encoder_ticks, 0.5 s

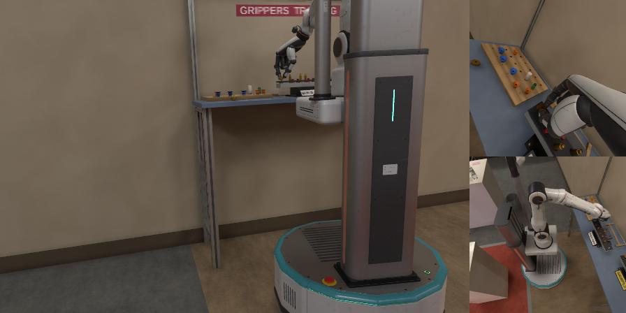R joints -5 -3 126 36 35 -76, 543 140 958, 4 3 -100, 79 61 5, 0, tips 34 63 169, 28 99 179, 8 57 91, -14 53 84, -30 53 78. Torso joints 457. Base. Camera -1202 553 934, 97 -7 -21, -9 -100 -5
1995,2009,3485,2456,2444,1184,0,34,63,169,28,99,179,8,57,91,-14,53,84,-30,53,78,457,0,0,2048

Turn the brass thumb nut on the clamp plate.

1975,2061,3432,2437,2427,1227,0,27,66,168,27,85,177,8,57,91,-14,53,84,-29,53,78,456,0,-1,2047
